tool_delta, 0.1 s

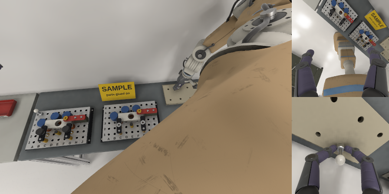R 198 689 464, -9 99 12, -81 0 -59, 17, tips 0 -17 146, 0 17 146. L -345 196 129, 0 100 0, 66 0 75, 126, tips 0 75 146, 0 -74 147. Base. Head -49 60. Camera 723, 0 87 50, 100 0 0

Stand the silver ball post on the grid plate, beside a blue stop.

R500500498500500500484t500512495i500486494 L500500500500500500500
